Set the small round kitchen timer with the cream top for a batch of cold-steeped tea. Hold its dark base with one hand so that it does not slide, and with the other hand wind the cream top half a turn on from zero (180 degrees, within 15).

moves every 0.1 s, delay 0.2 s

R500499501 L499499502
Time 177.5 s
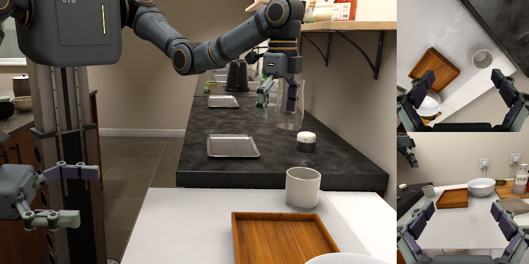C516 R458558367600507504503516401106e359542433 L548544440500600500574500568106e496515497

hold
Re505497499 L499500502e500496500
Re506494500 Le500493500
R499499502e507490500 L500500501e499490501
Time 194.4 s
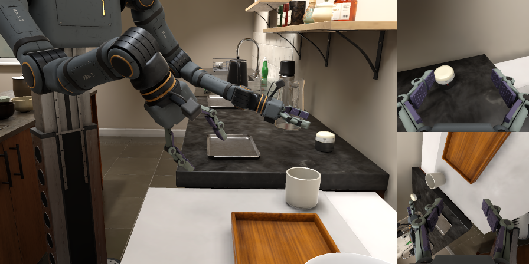C516 R503552403551581529428558463078e415519442 L593566513592530477475503403106e482525580

L504514511499485511500
L500507505499492506500
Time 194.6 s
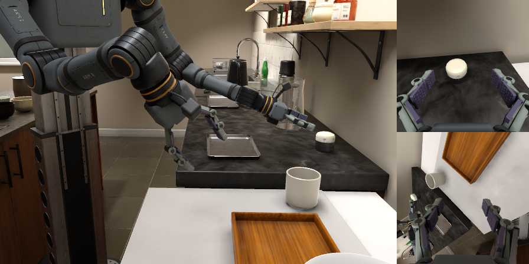C516 R503552403551581529428558463078e415519442 L596570519592539493492501400105e484527576

hold
hold
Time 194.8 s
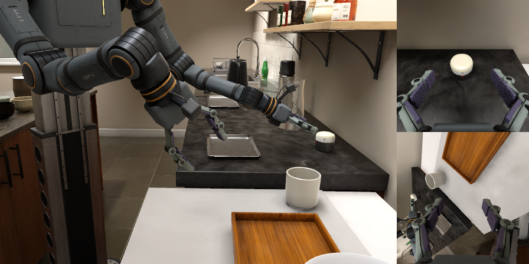C516 R503553403551581529428558463078e415519442 L597573521590544501501500400106e485528572

hold
L499498500
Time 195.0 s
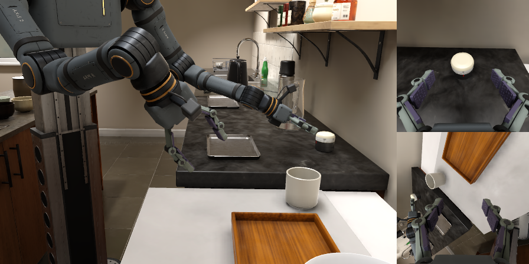C516 R503552403551581529428558463078e415519442 L597574521589545502502500400106e485528571

L501502500500500499500
L505507500500500498500
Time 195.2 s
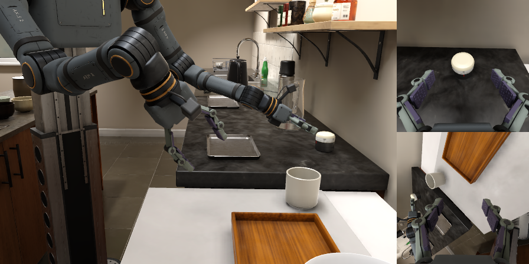C516 R503552403551581529428558463078e415519442 L597573521589545502502500400106e485528571

L508516501500500496500
L512524500501500493500
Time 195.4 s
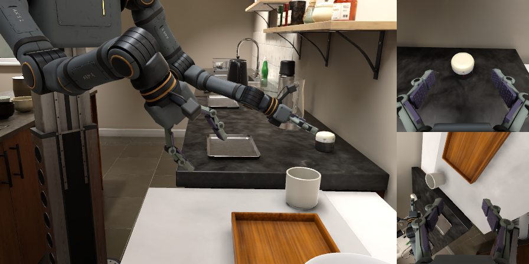C516 R503552403551581529428558463078e415519442 L597574521589545502502500400105e485528571

L514529501501500492500
L515529500501500492500
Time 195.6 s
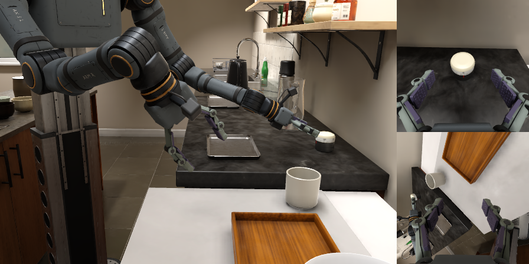C516 R503552403551581529428558463078e415519442 L599577521590543502502500400106e485529568

L515524500500500494482
L514518499500501495500
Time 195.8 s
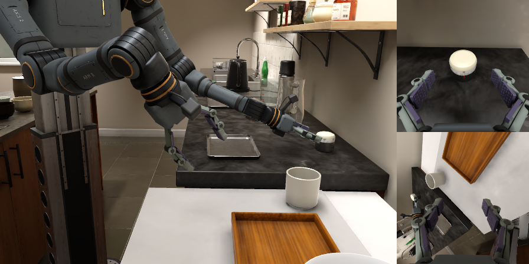C516 R503552403551581529428558463078e415519442 L602582521592539503503500400106e485531563

L512511499
L510507500500501497500
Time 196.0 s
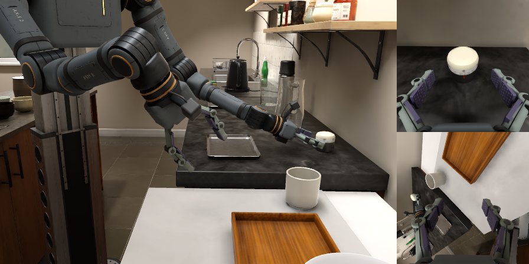C516 R503552403551581529428558463078e415519442 L605586521594535503503501400105e487531558

L507503500500500498460
L504501501500500499460
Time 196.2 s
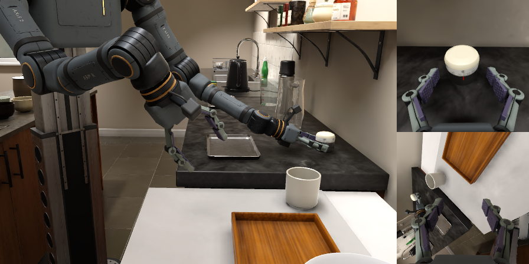C516 R503552403551581529428558463078e415519442 L607588521594534502502500400088e489531553

L500499500500500500460
L499499500500500500460
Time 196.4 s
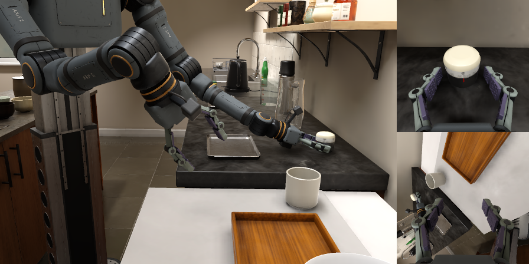C516 R503552403551581529428558463078e415519442 L609589521595532502502500400078e490530551

L498498500500500500460
L498498500500500500490
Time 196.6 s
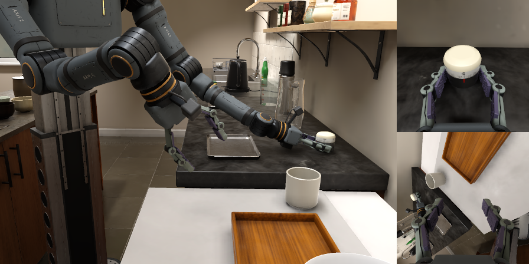C516 R503552403551581529428558463078e415519442 L609589521595532502502500400061e491530550

L498498500500500500490
L498498500500500500490
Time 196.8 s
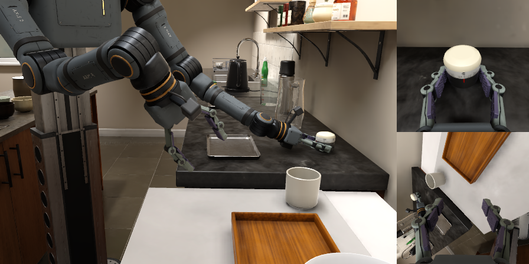C516 R503552403551581529428558463078e415519442 L609589521595532502502500400061e491529550

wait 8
L498489500
R499499501 L497480498500501500500
R499499501500499500500 L497469492501505498500
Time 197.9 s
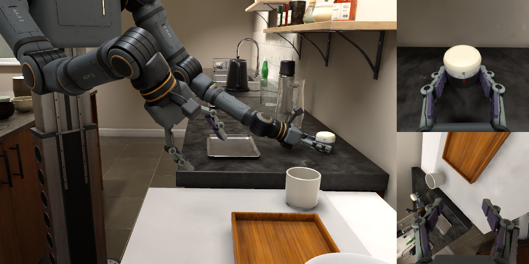C516 R503552403551581529428558463078e415519442 L609589521595532502502500400061e491530550

R500499502 L496464482502510496500
L494463466504517493500
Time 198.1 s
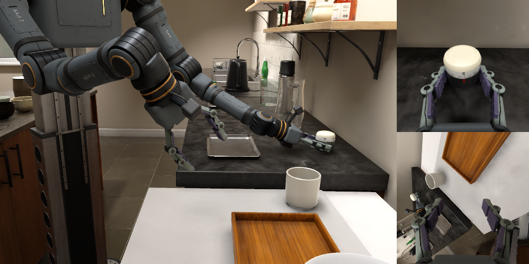C516 R503553403551581529428558463078e415519442 L609588521594533502502500400061e490530552

R500500501501499500500 L491465452505524491500
R500500501 L487468441506528490500
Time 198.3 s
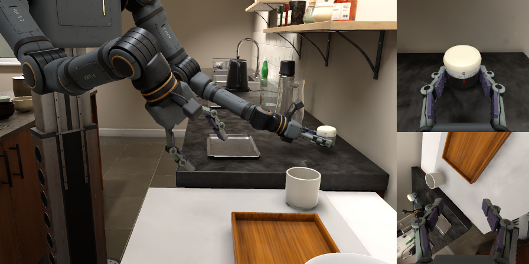C516 R504553403551581529428558462078e415519441 L609584520595532500499501400061e489530556

R501500500 L483471435506530490500
R501500501500499499500 L479472433505530491500
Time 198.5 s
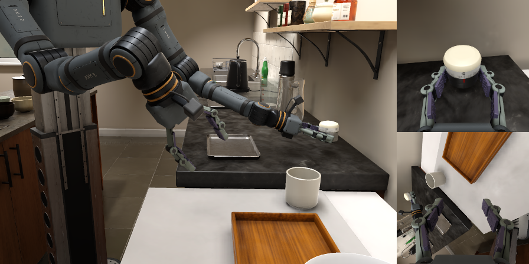C516 R504553404550581529428558462078e416518441 L608577512595528488486504401061e488530558

R501500501500499499500 L475473433505530492500
R500500502 L472474434505530493500
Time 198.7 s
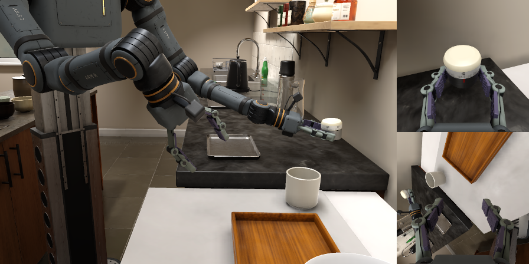C516 R504553404550581530428558462078e416518441 L605572502594523473471509405061e487531558

R501500502501499500500 L469476435506529494500
R501499502501498500500 L466478436506529495500
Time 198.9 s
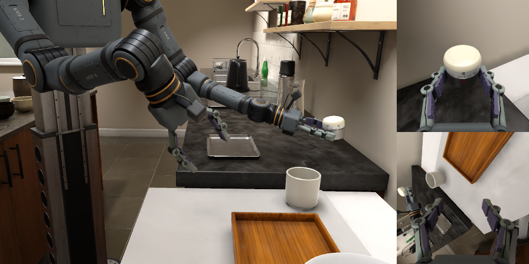C516 R505553404550581531429559462078e416517441 L603569494590520462460512409061e487531558

R501500502 L463479437507528495500
R501500502 L460481438508528496500
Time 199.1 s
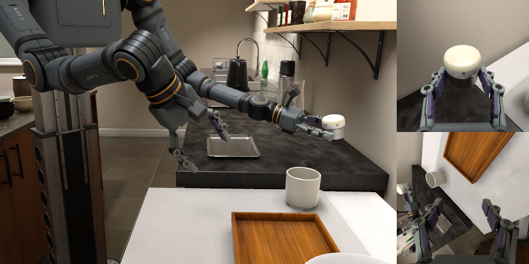C516 R505553404550581531429559461078e416517441 L597565480582518445443518420061e487531557

R501500502500499499500 L458483439509528496500
R501499502500499499500 L455486441510527497500
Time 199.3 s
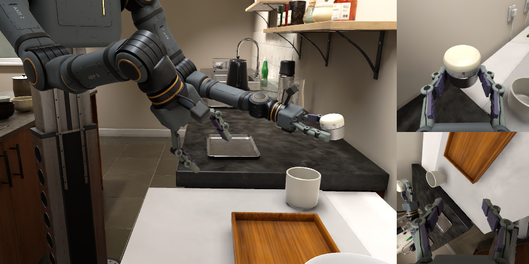C516 R506553404550581532429559461078e417516440 L592562470573518434432523431061e486532555

R501500502501498499500 L453489443511527498500
R501500502 L450492445513527498500
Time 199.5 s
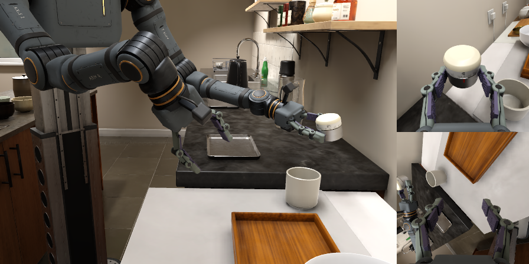C516 R506554404550580533430559461078e417516440 L585559460563520425423528443061e486532553

R501500501 L448496447515528498500
R501499501500499499500 L446500449517528498500
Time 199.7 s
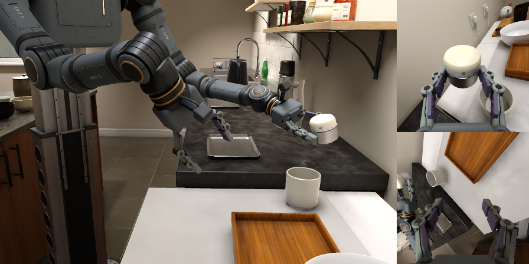C516 R507554405550580533430560460078e417516440 L578558451551524417416532457061e486532549

R501499502 L444504452518527499500
R500499502500499499500 L442509455520526500500
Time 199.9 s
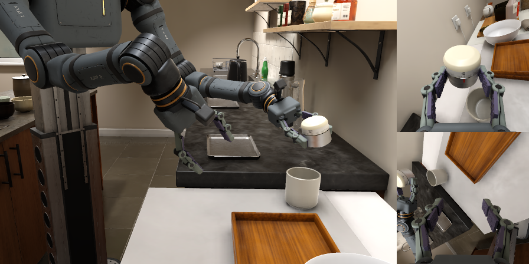C516 R507554405550580534431560460078e418515440 L572557444542528414412535469061e486533545

R500499502500499500500 L440512459522525501500
R500500502501499500500 L438516463523525501500
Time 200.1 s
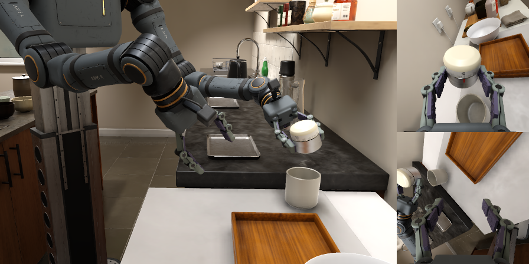C516 R508554405550580534431560460078e418515439 L561558434525538411409539491061e486532539

L437518468524524501500
L435520473524523501500
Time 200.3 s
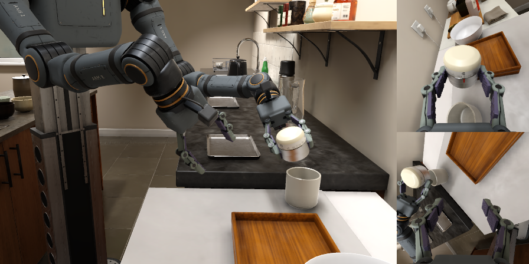C516 R508554405550580535432560459078e418515439 L552560427513548413409540508061e485532532

R499499501500499499500 L436519478523521502500
L443516483520518502500
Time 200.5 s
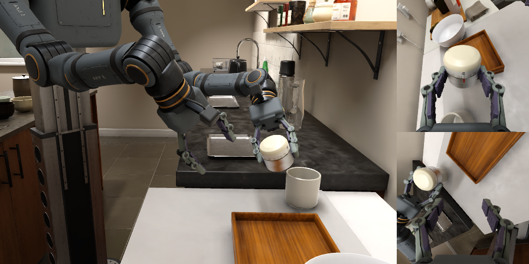C516 R509554405549579535432561459078e419514439 L542563421502559420411537526061e483531525

R500498502 L453512489516514502500
L470507494510509501500
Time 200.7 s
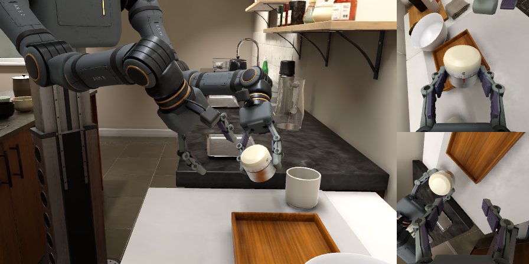C516 R509555405549579536432561459078e419514439 L532567417492570429415532541061e480529518

hold
L495500500
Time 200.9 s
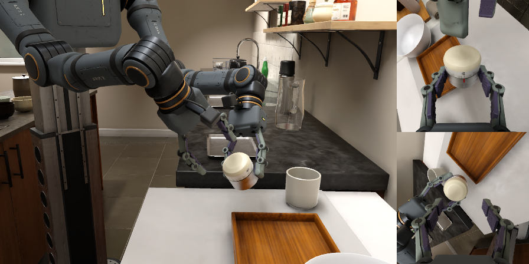C516 R509555405550579536432561459078e419514439 L523569415485577438419527552061e477528512

R499499501
hold
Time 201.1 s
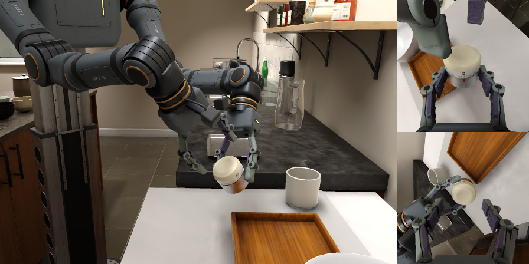C516 R509554405550579536433561459078e419514439 L520570414483579441421524556061e476527510

hold
hold
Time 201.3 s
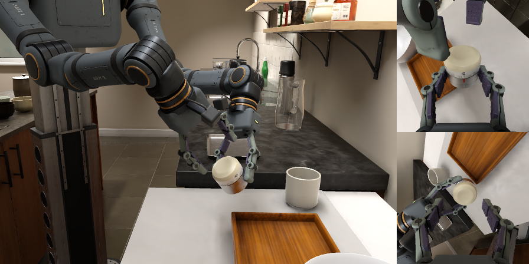C516 R509554406550579536433561459078e419514439 L520570414482579441421524556061e476527510

hold
L500499502
hold
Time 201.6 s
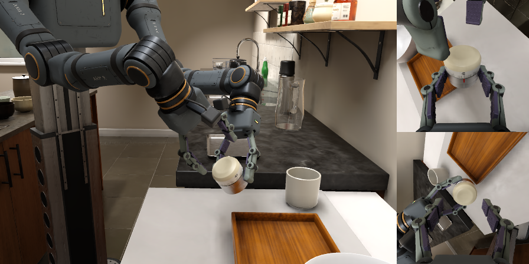C516 R509554405550579536433561459078e419513439 L520570414483579441421524556061e476527510

hold
hold
hold
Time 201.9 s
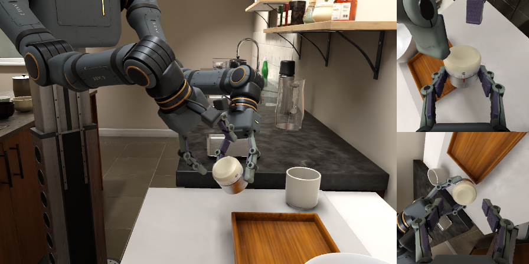C516 R509554405550579536433561459078e419513439 L520570414483579441421524556061e476527510

R501504503
R504510505
R508516508
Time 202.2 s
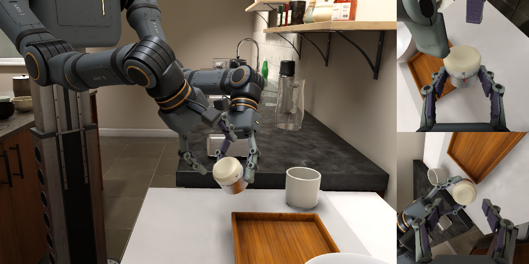C516 R509555405550579536433561459078e419513439 L520571414483579441421524556061e476527510

R510519509
R509519509
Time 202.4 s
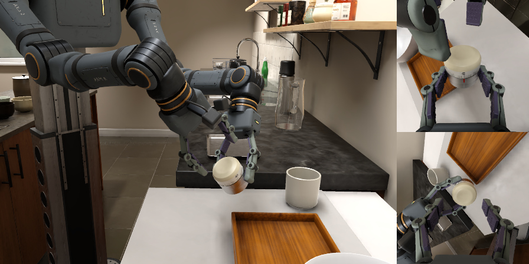C516 R509555406550579536433561459078e419513439 L520571414483579441421524556061e476527510

R507515507
R504508505
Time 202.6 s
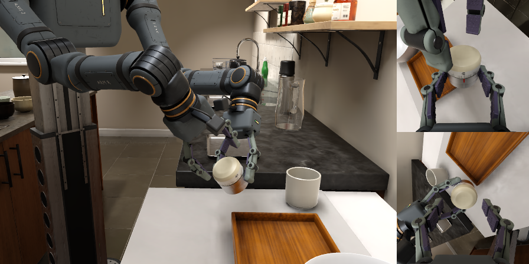C516 R511559407549579536433561459078e420512439 L520571414483579441421524556061e476527510

R501503503
hold
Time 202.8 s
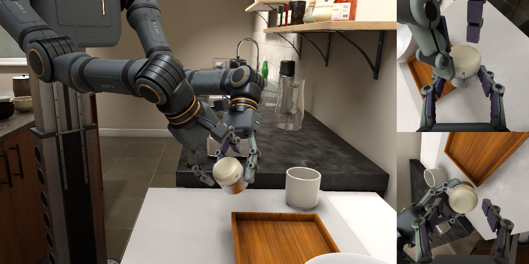C516 R513562408549579536433561459078e421511439 L520571414483579441421524556061e476527510

R498499501500500500460
R498499501500500500460
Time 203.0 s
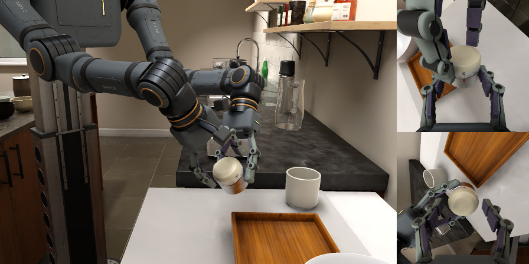C516 R514563409549579536433561459078e422511439 L520571414483579441421524556061e476527510

R498498501500500500460
hold
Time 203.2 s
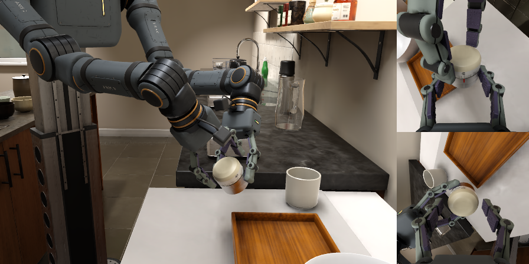C516 R514564409550579536433561459078e422511439 L520571414483579441421524556061e476527510

R498498501500500500460
R499498502500500500460
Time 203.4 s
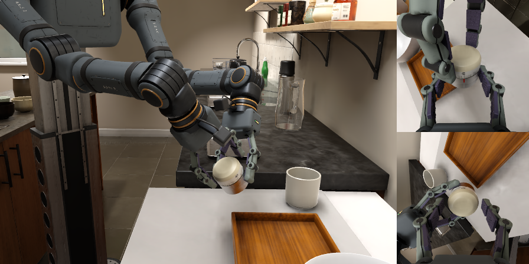C516 R514564409549579536433561459075e422511439 L520571414483579441421524556061e476527510

R499499502501501500490
R499499502506509504490
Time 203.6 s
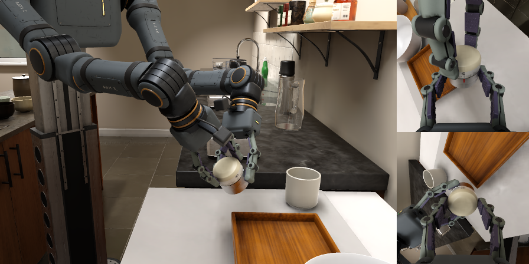C516 R514564409549579536432561459061e422511439 L520571414483579441421524556061e476527510

R499499502512519508490
R498498501520533515500
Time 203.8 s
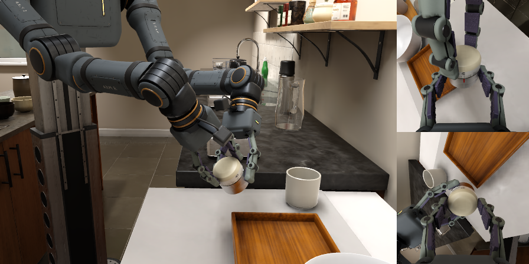C516 R514563409549579536432561459061e422511439 L520571414483579441421524556061e477527510

R498498501527543520500
R499498501532551523500
